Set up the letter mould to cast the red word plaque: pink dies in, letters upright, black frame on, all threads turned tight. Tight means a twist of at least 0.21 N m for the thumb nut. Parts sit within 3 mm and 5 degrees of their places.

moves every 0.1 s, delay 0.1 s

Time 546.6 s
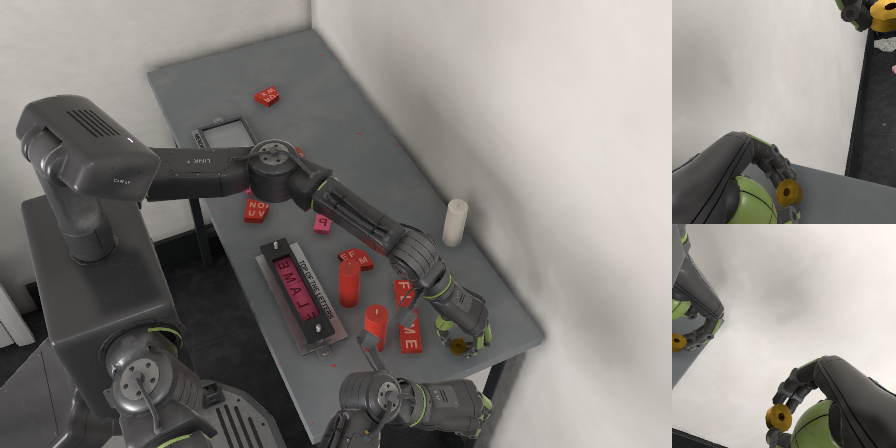C550 R548751362525597501594476525021t515529624i523566625m506565624r490543556l478542551e478716286 L556771406500600500406500535020t515470624i525435625m507434625r490460558l479460553e474719463

Lt504471488r499499499l500499499
R498499501500499499500 L498497500500501499500
R495498503499496498500 L497489501499501496500
R492497506498492498500 L496479502497502492500r500498499l500499499
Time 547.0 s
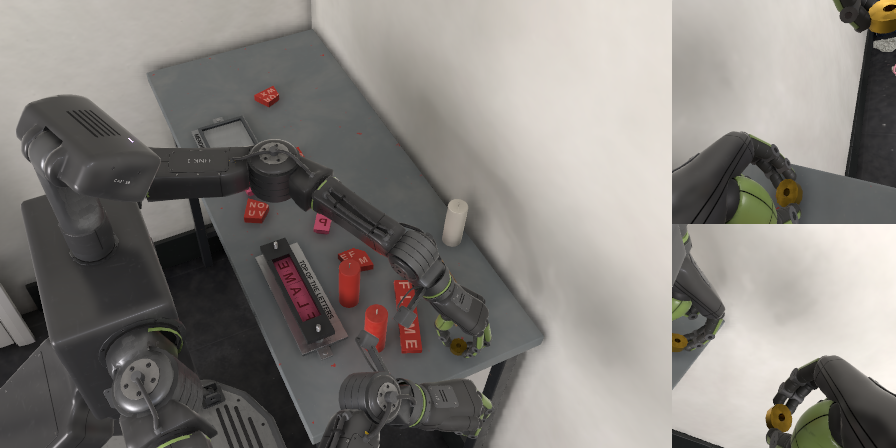C550 R548752362526597502593475526021t515529624i523566625m505565624r490543556l478542551e478716286 L556771406501600500407501536020t515470624i525434625m506434625r490459557l478459552e474719464

R489496509497489497500 L493469504496504489500
R488496510496486496500 L488462507496505486500
R487496511495483496500 L481459511497506484500
R487496511495482496500 L474458515497507484500e483484546
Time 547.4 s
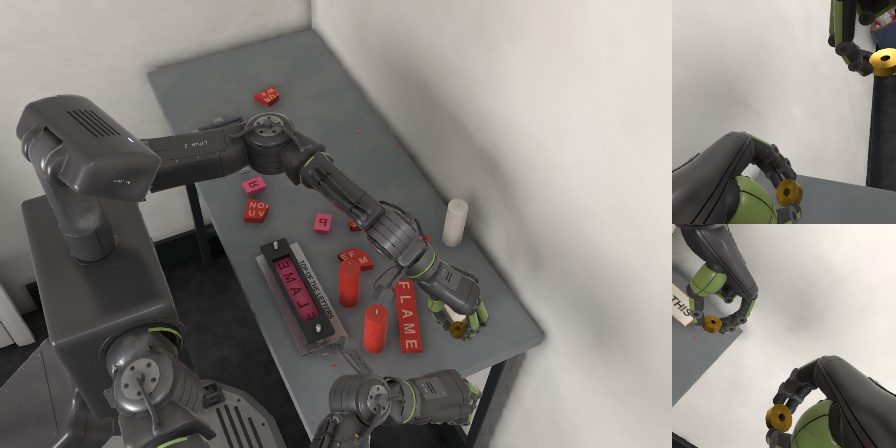C550 R544751366530595502585472544021t515529624i523566625m505565624r490543556l478542551e476717285 L553757408519598494411520541020t515470624i525434625m506434625r490457556l478458551e472714476

R488496510496482496500 L467462519498508484500t505472489e479487547
R488497510495482497500 L461467523500509485500e474491548
R488497510495482497500 L457475525502509487500e471494545
R489496509495482496500 L456480527503509490500
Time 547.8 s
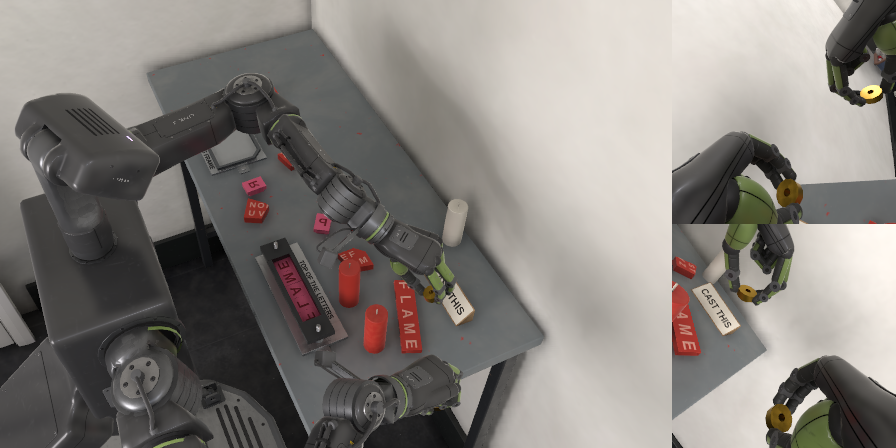C550 R539749371535594504566473570021t515529624i523566625m505565624r490543556l478542551e472717283 L537740418543590489426542552020t516470624i525434625m506434624r490457556l478458551e459708502

R489496508495482496500t501528489i498485495 L455485528504509493500
R489497509495483497500 L454489528506509495500
R490497509495483497500 L453491529507510497500
R490497508494482497500 L454494529508510500500
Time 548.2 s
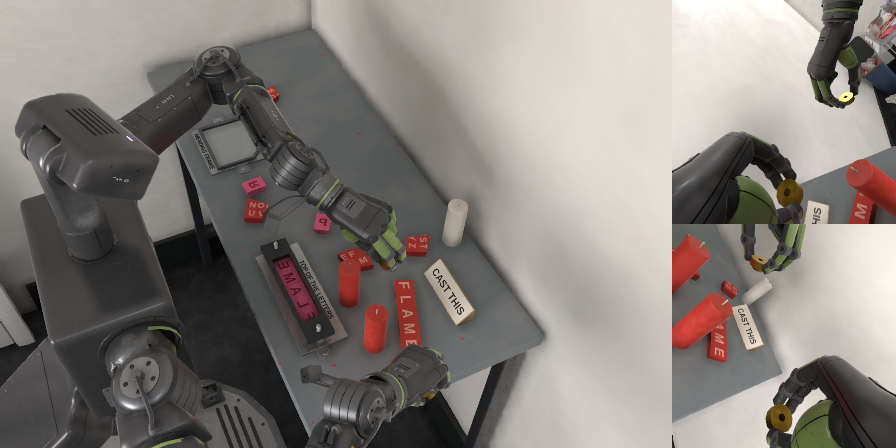C550 R535748374538592507544476587021t514529624i523566625m505565624r490543556l478542551e472717283 L518735430550586490438544565020t516470624i525434625m506435624r490457556l478458551e442705519

R490496508494482497500 L455497529509509504500e456478524
R490497508494482497500 L455499529509509506500e454475519
R490497508494482496500 L455501529508509509500e455482516
R491497508494482496500 L456504529508509512500
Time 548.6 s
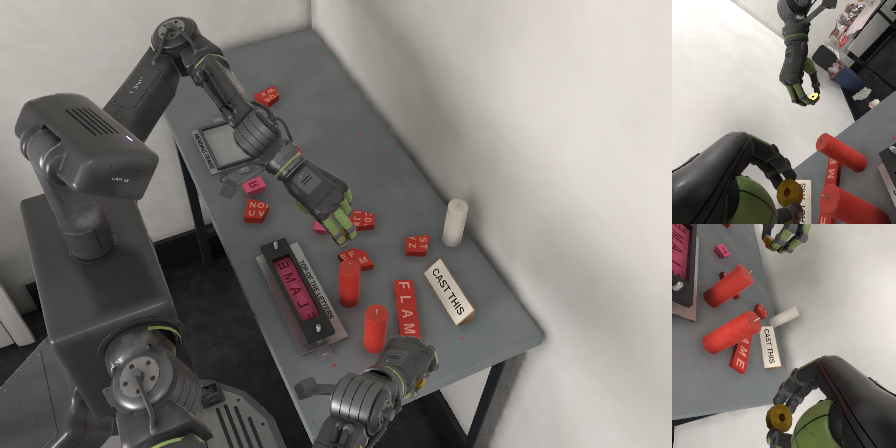C550 R531748377540591509521482596021t514529624i523566625m505565624r490543556l478542551e473717284 L500734441545589494444533576020t516470624i525434625m506435624r490457556l478458551e427698526

R491497508494482497500 L457509529507509514500
R491497508494483497500 L459514528506509515500
R491497508494483497500 L462522526504509517500
R492497508494482497500 L467529522502509518500
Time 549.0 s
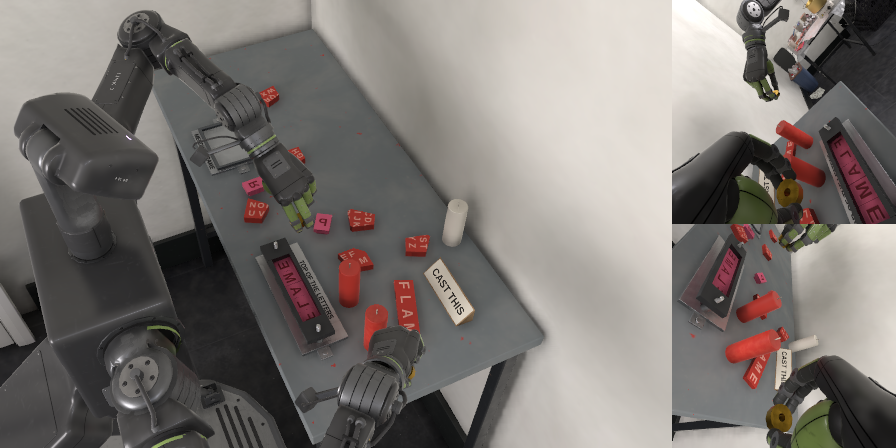C550 R527746381542590512490491599021t514529624i523566625m505565624r490543556l478542551e477715286 L480741455523597499451513586020t516470624i525434625m506435624r490457556l478458551e408700533

R492497507493482497500 L477533517501507516500
R492498507493482497500 L487534511500506514500
R492497507493483497500 L494529506500504512500t502471489i497517494m499513495e509509500
R492498507493483497500 L497522502499503509500e511504498
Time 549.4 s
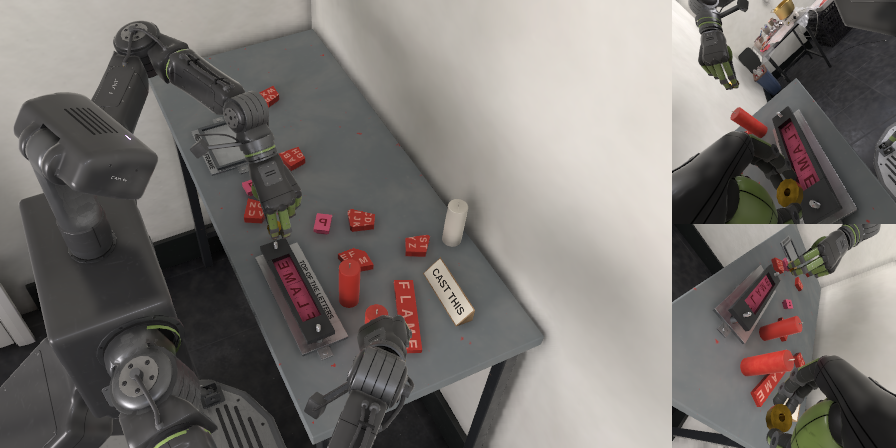C550 R524746384543589514467501594021t514529624i523566625m505565624r490543556l478542551e481714288 L472754460504600498457503590020t516470624i525434625m506435624r490457556l478458551e406706534

R491497508494483497500 L499512501
R491497508494482497500e513491510
R491497507493482497500e514488512
R492497507493483497500e514490512
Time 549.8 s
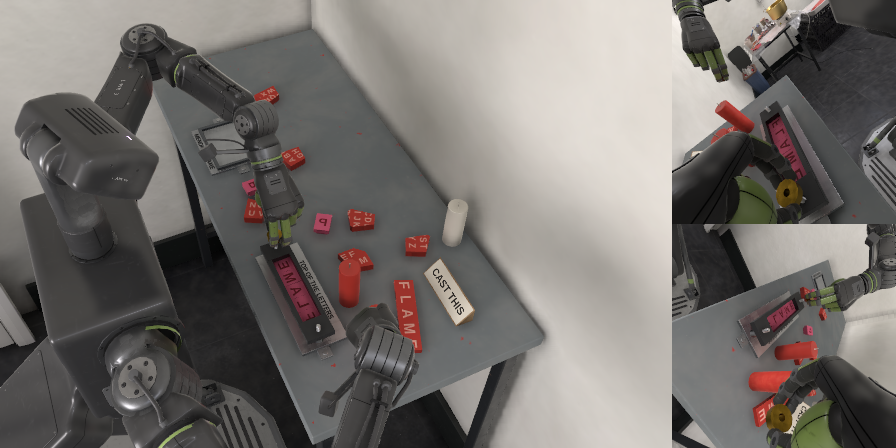C550 R520745387543589517444511582021t514529624i523566625m505565624r490543556l478542551e487711292 L472758460498600497459502591020t515470624i525435625m506434625r490457556l478458551e409707534

R492497507493483497500
R492497507493483497500
R491497507493483497500
R492497507493483498500
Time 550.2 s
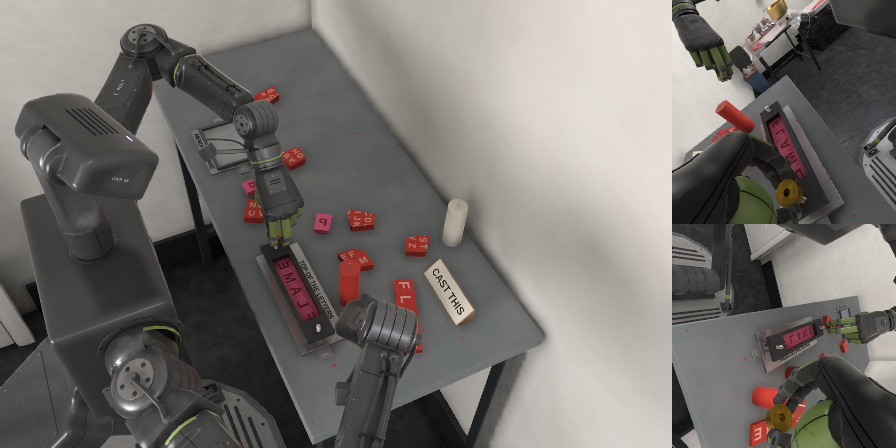C550 R517744390542589519425522563021t514529624i523566625m505565624r490543556l478542551e494707298 L472758460498600497458502591020t515470624i525435625m506434625r490457556l478458551e409707534

R492497507493483498500
R491497508493483497500
R491497508493483498500
R492497507493483498500
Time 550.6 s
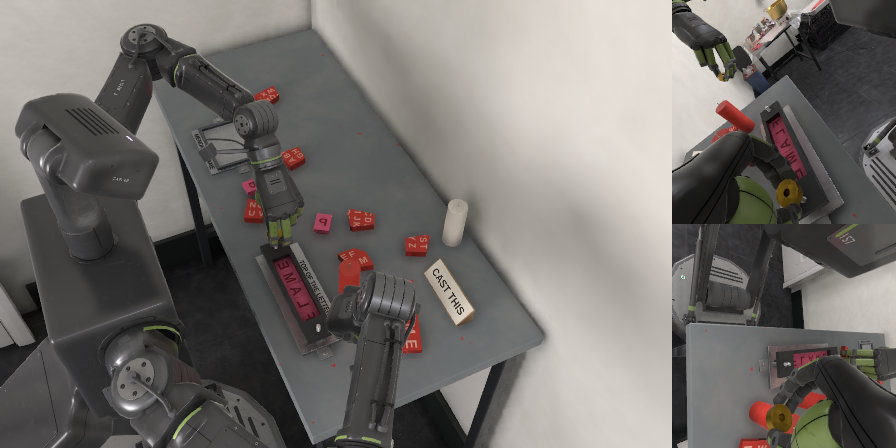C550 R514743393540589520413531538021t514529624i523566625m505565624r490543556l478542551e500703305 L472758460498600497458502591020t515470624i525435625m506434625r490457556l478458551e409707534

R492498507493483498500
R491498507493483498500
R491498507493482499500e511489521
R491498507493482499500e510488522
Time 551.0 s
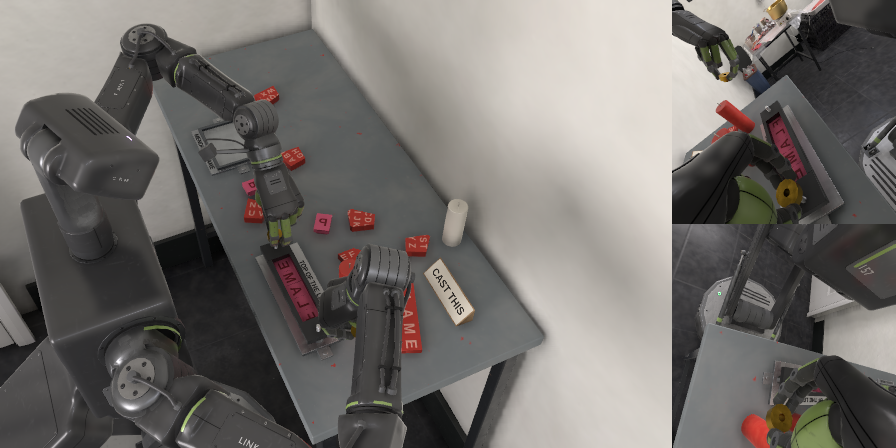C550 R510743397536591521407536507021t514529624i523566625m505565624r490543556l478542551e507699316 L472758460498600497458502591020t515470624i525435625m506434625r490457556l478458551e409707534

R492498507493483499500
R491498508493483499500 L499499499
R491497508493483499500
R491498508493483499500
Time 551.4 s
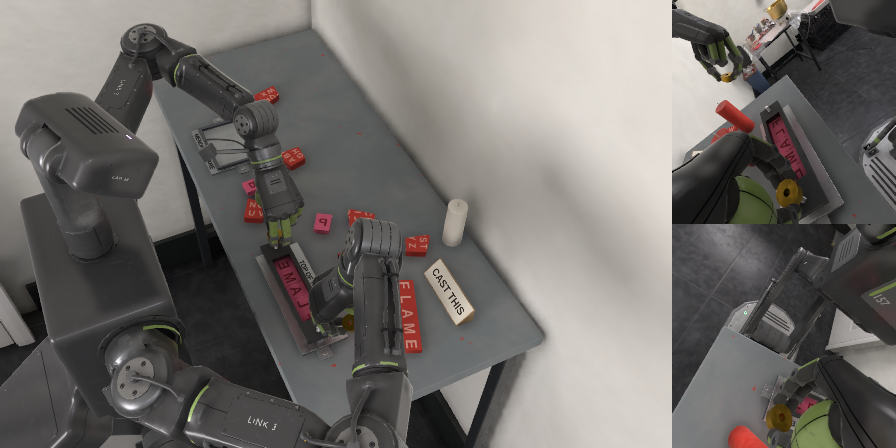C550 R506742400532592521409536479021t514529624i523566625m505565624r490543556l478542551e511695326 L472758460498600497458502591020t515470624i525435625m506434625r490457556l478458551e409707534

R491499507493482500500
R491499507493482500500
R491499508493483500500e505492525
R491500508493483501500e504492526
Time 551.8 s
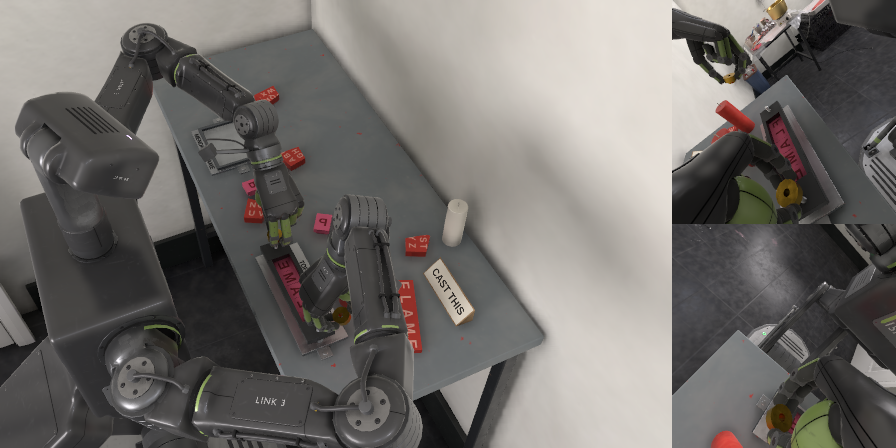C550 R503742403528594519417533455021t514529624i523566625m505565624r490543556l478542551e514694335 L472758460498600497458502591020t515470624i525435625m506434625r490457556l478458551e409707534

R491500508493483501500
R491501508493483501500
R491502508493483502500
R491503508493483502500e500493526
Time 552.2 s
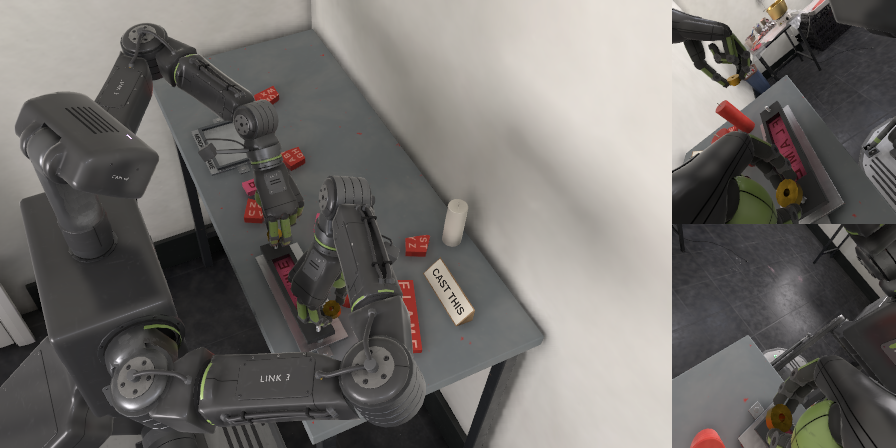C550 R499743407521597515432526431021t514529624i523566625m505565624r490543556l478542551e515691346 L472758460498600497458502591020t515470624i525435625m506434625r490457556l478458551e409707534

R491504508493482503500e495483526
R491504508493482503500e493481526
R492506508493483504500e494487526
R493509507493484504500e494490526
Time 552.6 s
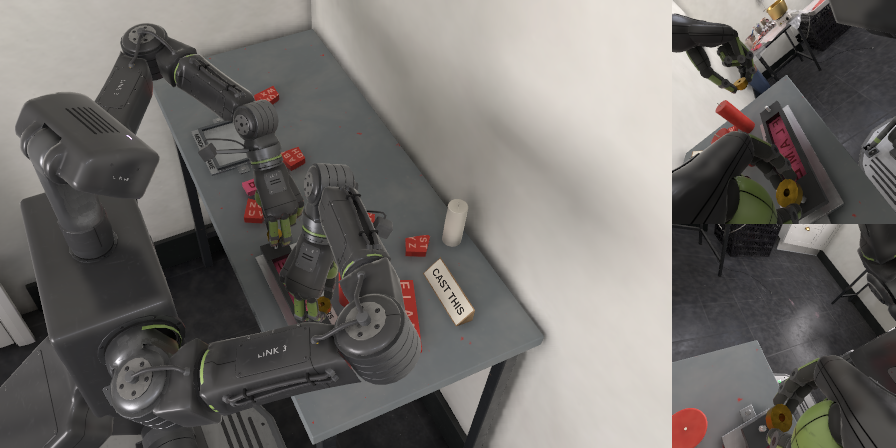C550 R495746411513599509452514413021t514529624i523566625m505565624r490543556l478542551e514686358 L472758460498600497458502591020t515470624i525435625m506434625r490457556l478458551e409707534

R494511505493484504500e496497525 Lt505471489i496518494
R496511504494485505500e499505521
R498507502496491503500
hold
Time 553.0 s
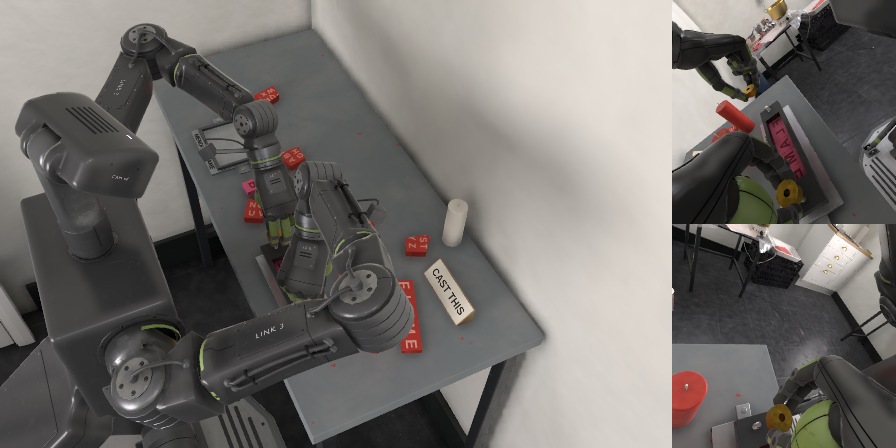C550 R493751413505600501473502404021t514529624i523566625m505565624r490543556l478542551e513685369 L472758460498600497458502591020t516470624i523434625m505435625r490457556l478458551e409707534

hold
hold
Lt502471488
hold
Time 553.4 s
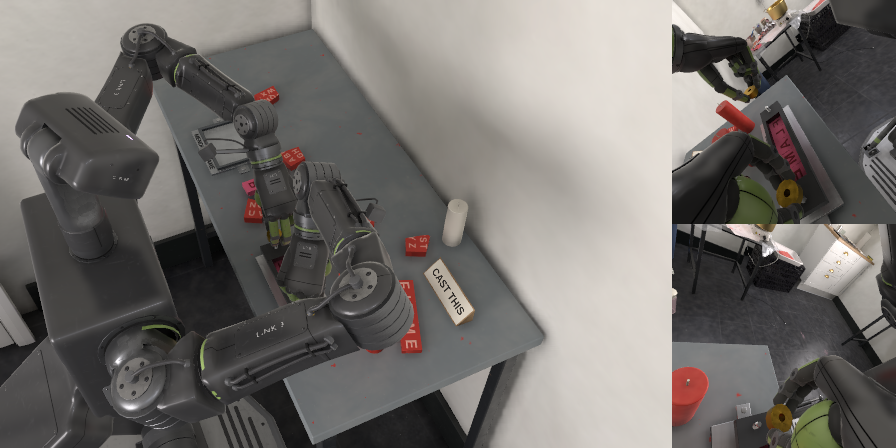C550 R493751413505600501473502404021t514529624i523566625m505565624r490543556l478542551e513685369 L472758460498600497458502591020t516470624i523434625m505435625r490457556l478458551e409707534

R500499497 L500499498
hold
L500499498
R500499499
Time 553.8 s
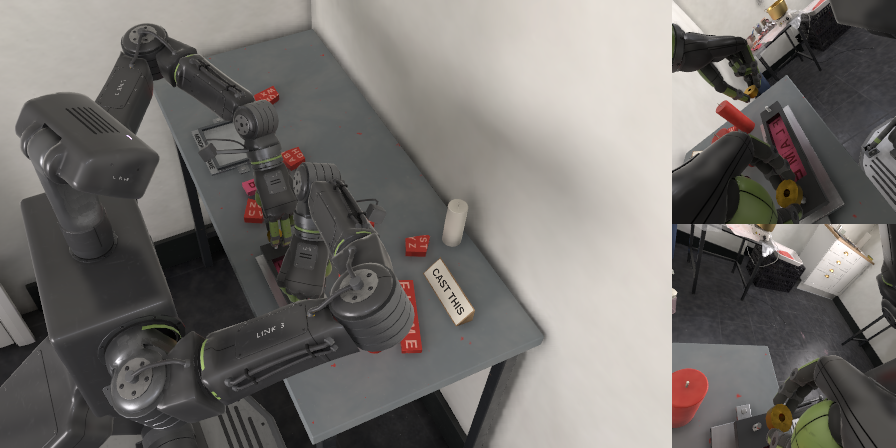C550 R493751413505600501473502404021t514529624i523566625m505565624r490543556l478542551e513685369 L472758460498600497458502591020t516470624i523435625m505435625r490457556l478458551e409707534

hold
R500501499500499501500
R499507499498496502500
R499514500497493503500
R499518500497494502500
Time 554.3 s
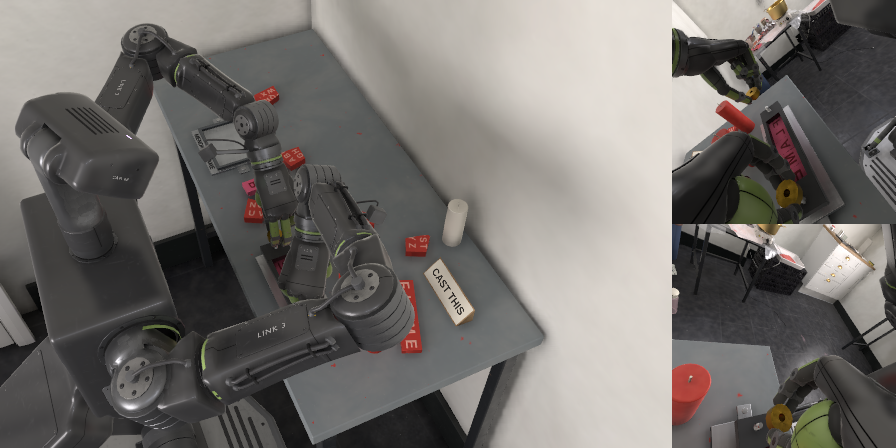C550 R493754413503600498478499402021t514529624i523566625m505565624r490543556l478542551e513688371 L472758460498600497458502591020t516470624i523435625m505435625r490457556l478458551e409707534

R500518499 Lt501471488i498517493
R500511499
hold
hold
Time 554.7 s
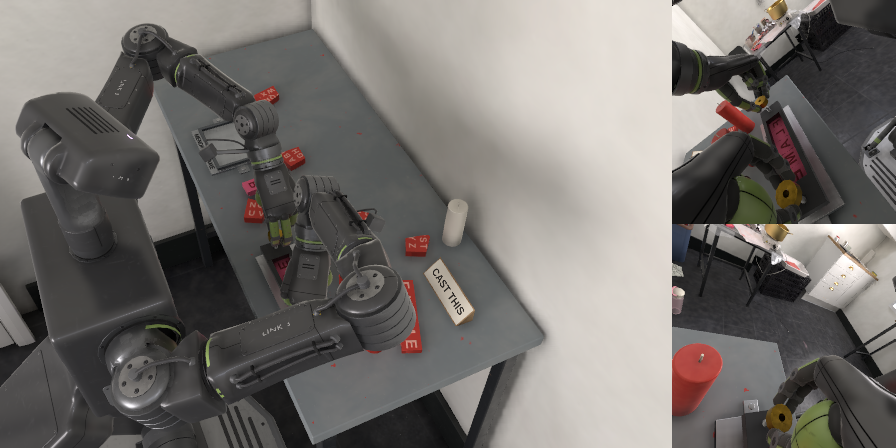C550 R493759413502600497480497402021t514529624i523566625m505565624r490543556l478542551e514692373 L472758460498600497458502591020t513471624i523435625m505435625r490457556l478458551e409707534

Rt503527490i498484495
R499499498501500500500 L500500499501500500500
R500500497501500501500 L499502498502500499500t506471489i498516495
R501501497501500502500 L498503497502500497500
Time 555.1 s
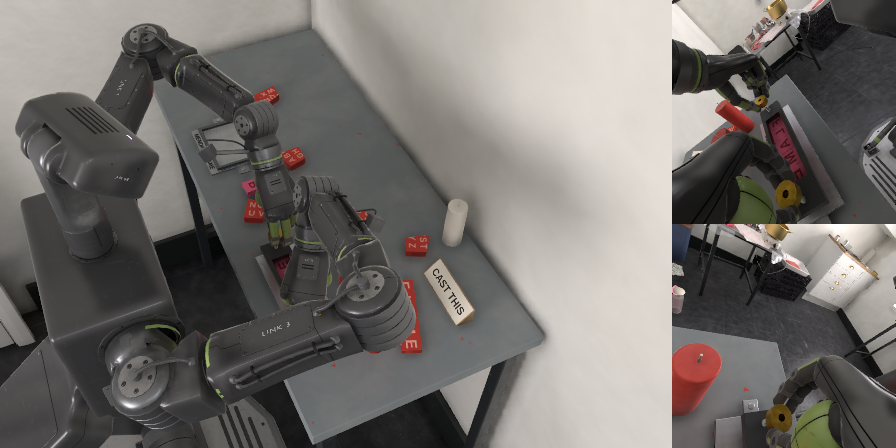C550 R493759413502600498480498402021t514529624i523565625m505565624r490543556l478542551e514692372 L472759460498600498458501591020t512471624i523436624m505435625r490457556l478458551e409707534

R501502498 L499503497
R500502499 L499503498
R500502499e500498500 L499503499
R500503499 L499503500
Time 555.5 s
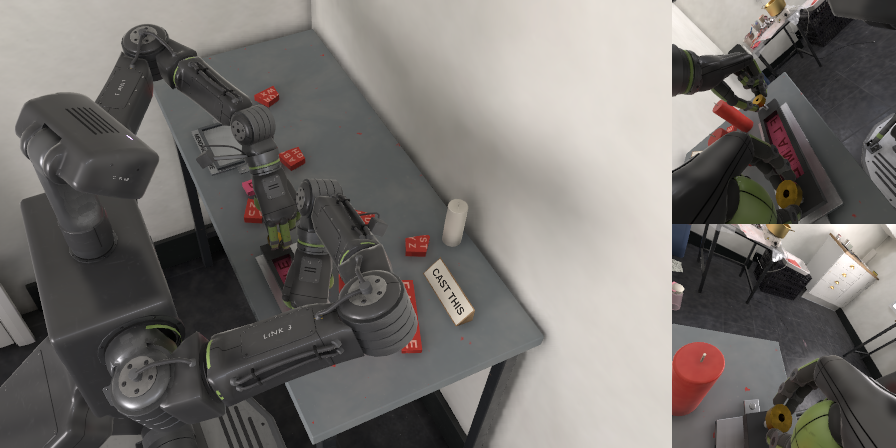C550 R493761412500600498480498402021t514529624i523565625m505565624r490543556l478542551e515693371 L472761459501600499458501591020t514471624i524435625m505435625r490457556l478458551e409707534

R499503499501500500500 L500503499
R499504498 L500504499
R500504498 L500504499
R500505499 L499504499
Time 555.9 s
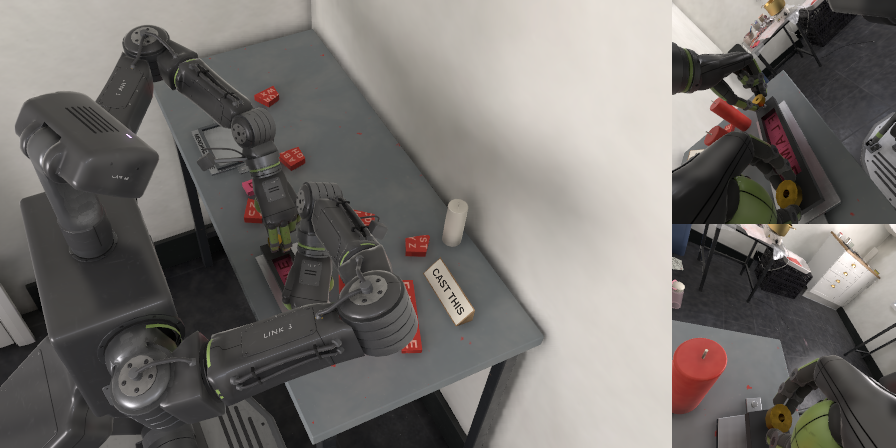C550 R493762412500600499480499402021t515529624i523565625m505565624r490543556l478542551e515693371 L472763460501600499458501591020t514471624i524435625m505435625r490457556l478458551e409708534

L499502499
hold
hold
R499499499500523500500t502532486i498482493m500484492e502501491 L500501499501516500500t505466485i497519493m500515494
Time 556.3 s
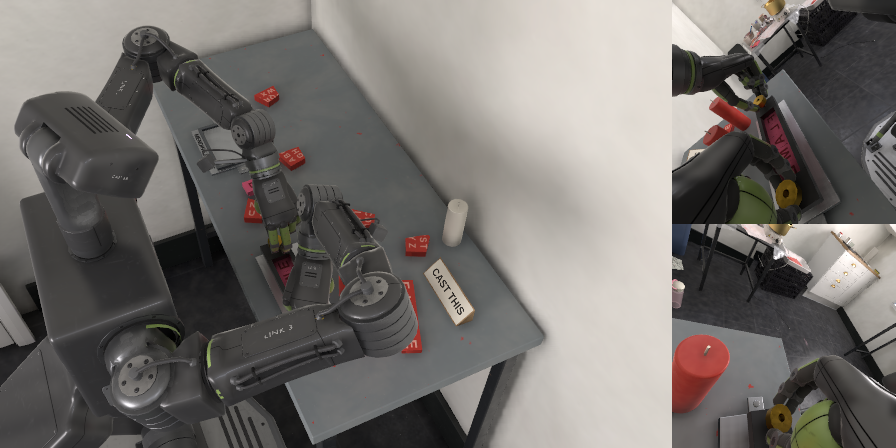C550 R494764412500600499480499402021t515529624i523565625m505565624r490543556l478542551e515694372 L472763460501600499458501591020t514471624i524435625m505435625r490457556l478458551e409708534

R500499498500547500500t503534486i498481493m500483492 L500502499501531500500t506465484m500516493
R500499498501556500500e505503469 L500502499500537500500i497520492
R500499498501555500500t503534485 L500501499500538500500
R500499498501555500500e502502458 L499501499500538500500
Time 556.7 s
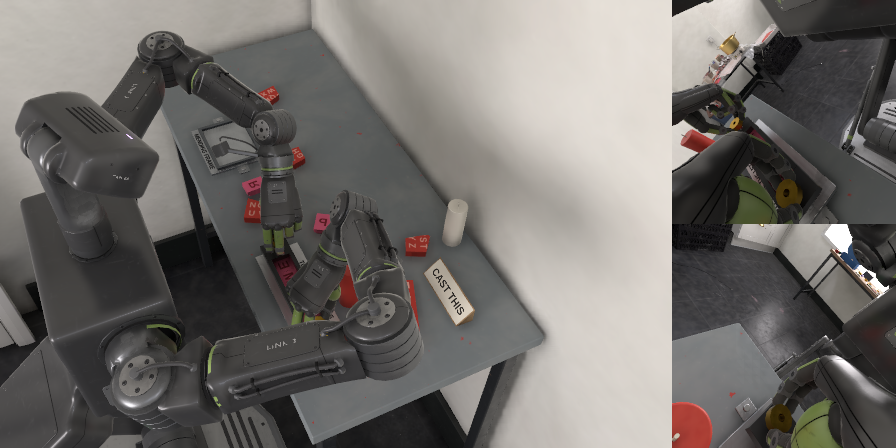C550 R494764412500600499425499434021t514529624i524565625m506565624r490543556l478542551e517695364 L472763460501600499500501600020t516470624i524435625m506435624r490457556l478458551e416710532

R500499498500556501500e498498454 L499502499500538500500
R499499498500556501500 L499501499501538500500e534500485
R499499498501555500500 L499501499501538500500
R499499498501555499500 L499502499500538501500
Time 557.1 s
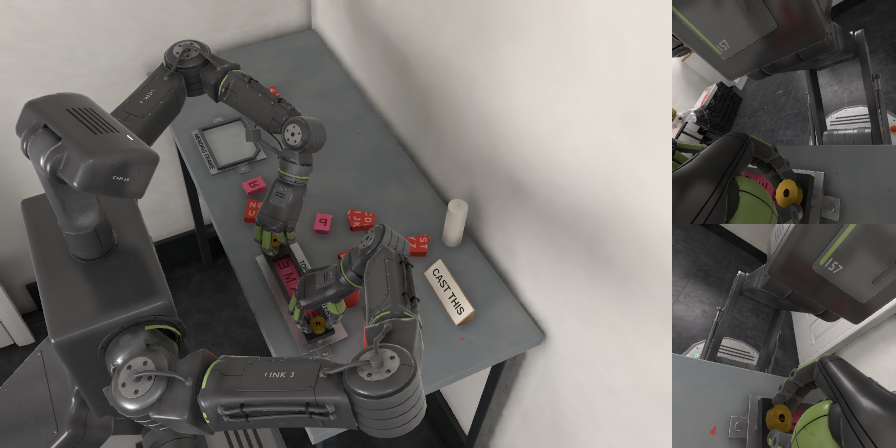C550 R493764412499600499401499512021t513529624i524564624m506565624r490543556l478542551e516694345 L472763460501600499553500585020t516470624i524435625m506435624r490457556l478458551e430712527

R499499498500555500500t506534485 L499501500500538501500t503465484e532501480
R500499499500552500500e483496459 L499501500500536500500
R500500499500547499500e482488469 L499501500501533500500
R499499499501534499500 L499501500501524500500
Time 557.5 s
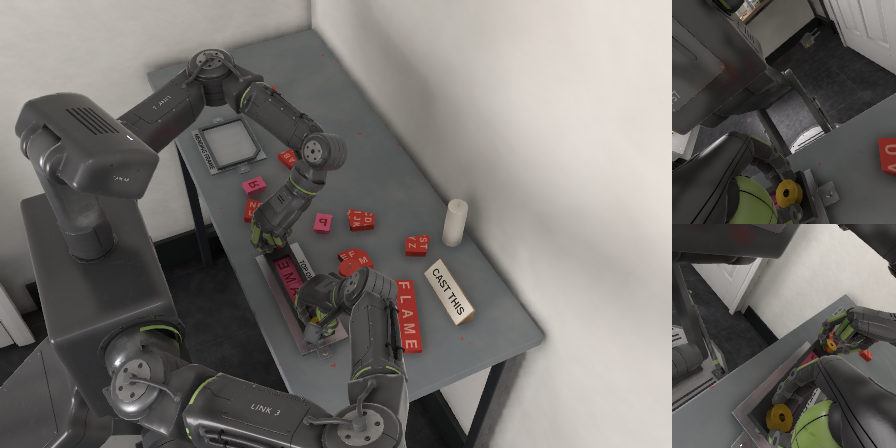C550 R493764412499600500440499580021t513530623i524565625m506566624r490543556l478542551e510693325 L472763460500600499589500546020t515470624i524435625m506435624r490457556l478458551e442712520

R499499499501515499500 L499501500500511500500
hold
hold
R499499499499500499500t504524492i498487496m500487495 L499501499t502474490i498514495m500511496
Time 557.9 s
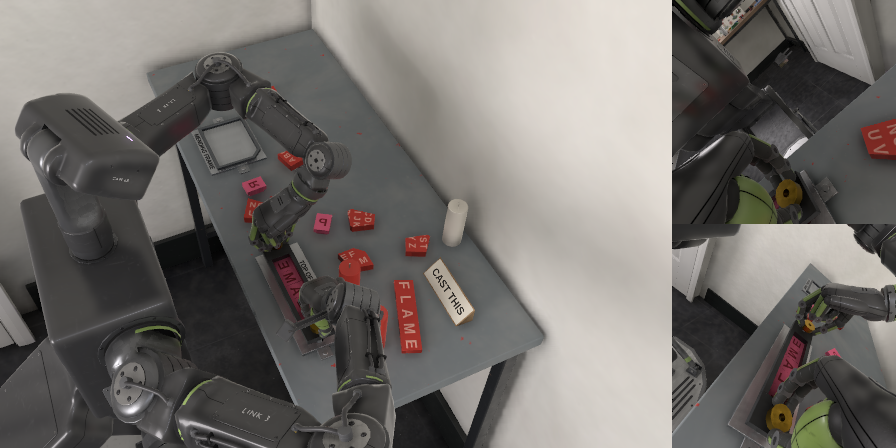C550 R493764412499600502459498591021t513530623i524565625m506566624r490543556l478542551e506690320 L472763460500600499595500532020t515470624i524435625m506435624r490457556l478458551e446712517

R499499499498500499500t501507498i499496499m500496499 L499500499501500500500t501492498i499504499m500503499
Rt500499500i500501500m500501500e502503500 Lt500501500i500499500m500499500
R499499499499496499500t500497500i500503500m500503500e504511498 L499500499501498500500t500503500i500497500m500497500
R499500499500479499500t500494500i500505500m500505500e511527504 L499500499500487500500t500506500i500495500m500495500
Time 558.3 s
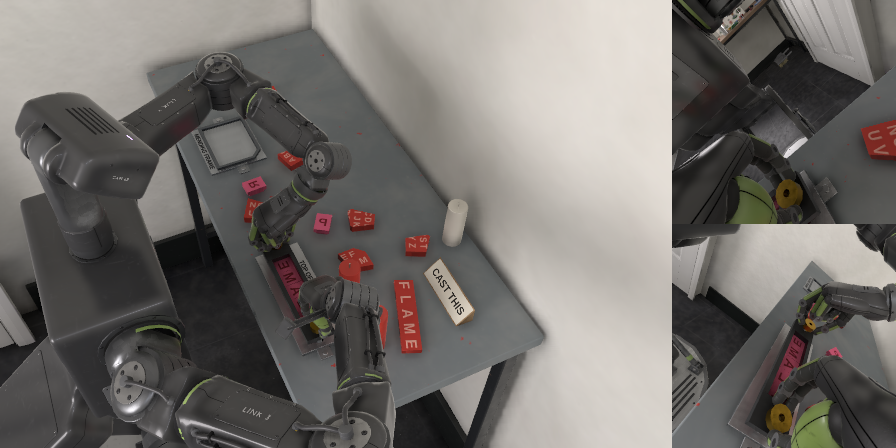C550 R493763412500600500458500591025t513528624i524567625m506567625r490543556l478542551e506690320 L472763460500600500595500533024t515472624i524433625m506433625r490457556l478458551e446712516

R499500499500461500500t501492500i500507500m500506500r500499502l500499501e518534517 L499500499500475500500t500508500i500492500m500492500r500501502l500500503
R499499500500451500500t501495500i500505500m500506500r500498506l500498505 L499499500500468500500m501496500r500502506l500501504
R499499501500447500500i500501500m500503500r500498504l500499504 L499499501500465500500t500503500i500498500r500502504l501502506
R498499502499444500500m500499500r500498507l501499506e517506549 L498499501500463499500r500502506l501502503e470498518
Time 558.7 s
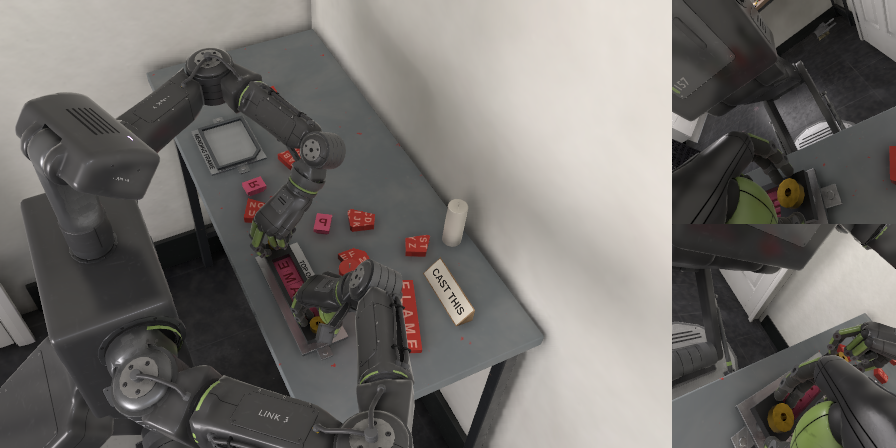C550 R493764411500600500410500544038t514521624i524573625m506575625r490541560l478540554e514702331 L473763459500600500571500571038t515480624i524426625m506427625r490459560l478459555e438712523

R498499501499444500500r500499505 L498499501500463499500t500499500r500501505l500501502
R499499500500445499500l501499504e508498551 L498498500499463500500l500500502
R499500500500444499500r500500502l500500502 L499498500499463500500
R499499500499444499500e501493547 L499499500500464500500r500500501e468495512
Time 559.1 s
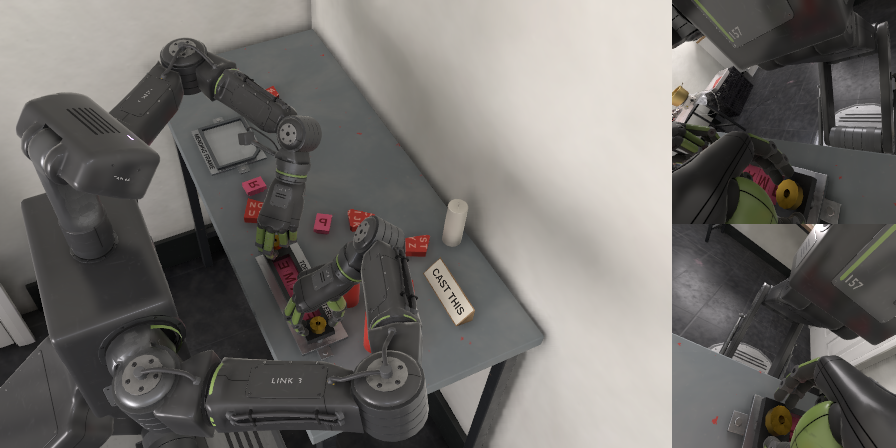C550 R493764412500600501404500472036t514521624i524572625m506573625r490540565l479539559e518703347 L472763459500600500528500596037t515479624i524427625m507427625r490460565l478460558e427712528

R500499500499445499500i500499500m500498500r500500501e498492542 L499499499500464500500t500499500i500502500m500501500r500500501l501501502
R500499500500445499500t501503500i500496500m500496500e495489537 L499499499500463500500t500496500i500504500m500504500
R499500500500445500500m500496500e492483533 L499499500500463500500
R500499500499461500500 L499498500500474499500t500500501i499500500m500499500
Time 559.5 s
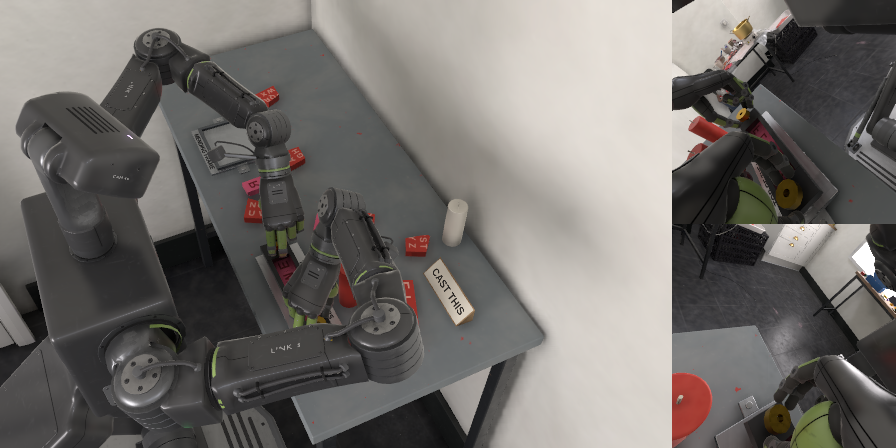C550 R493764412500600501457501410033t515522624i524570625m506570625r490540566l478539559e518700365 L472764460500600500474500596032t515477624i524430625m507430625r490460566l479461560e414709533

R500499500499484500500t500499500i500501500m501500500 Lt501490498i499505499m500504499r500500499l500500499
R500500499500497500500t501509499i499496500m500496499r500500499l501500499 Lt500499500i500501500m500501500r500500499l500500499
Rt500505500i500497500m500497500r500500501l501500500 L500499498500500501500t501488497i500506499m500507499r500500498l500500498
Rt500509501i500496501m500496501r500500501 Lt502480494i499510498m499509497r500500497l501500497
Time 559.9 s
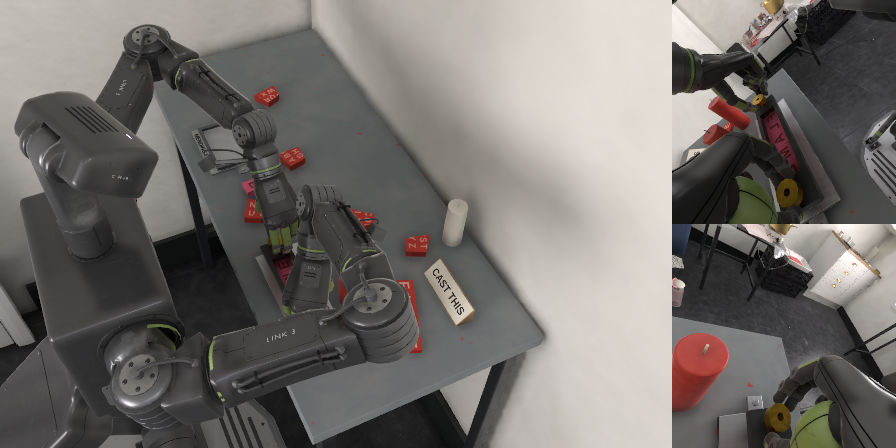C550 R493764412500600500481499402026t515526623i524568625m506567625r490540566l479539559e516697371 L472763460500600500459500591026t515473624i524432625m507432624r490460565l479461559e410708534

Rt501506499i499496499m500497499r500500499 Lt503470488i498515496m499514495r500500497
Rt502521493i498489497m499490496r500500497l500500498 Lt502476491i498511497m499510496r500500497l501499497
Rt504533485i497482493m499483492 L500499499500501500500t503476492i498513497m500512496r500500497
R500499498501515500500t504534484i498482493m499483492r500500497l501500497e501499494 L500499499500516500500r500500497l500500498e509511498
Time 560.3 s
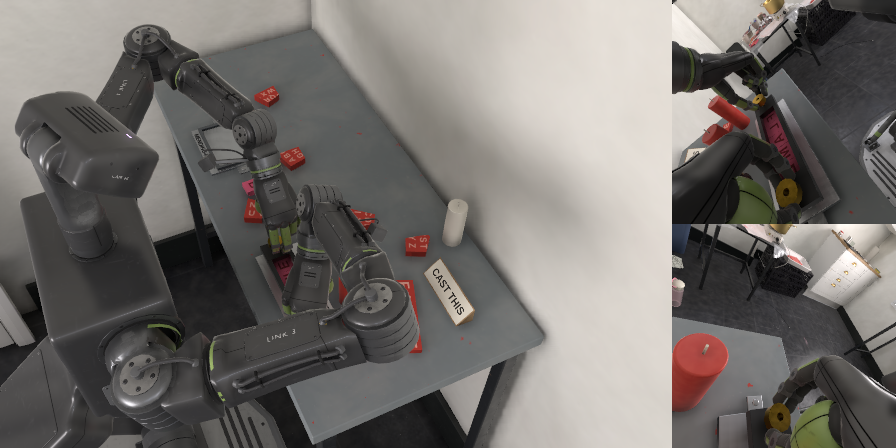C550 R493764413500600500480500402022t515529624i523566625m506565625r490540564l479539558e516696371 L472763460500600500459500591021t515470623i524433625m506434624r490460561l479460555e410708534

R500499498501535500500t504535484i497479493m500481492r500500497 L501500499501537500500i498513496r500500497l500500498
R501499498500547500500m500483493r500500497l501501498e504502476 L501500499501550500500l500500498
R501499497500550500500r500500497l500500498 L500500499500553500500t501474490i498515495m500513495r500499498l500499498
R501499497500551500500r500500497l500500498e502500466 L500500499500553500500t501470487i498517494m500515494r500499498
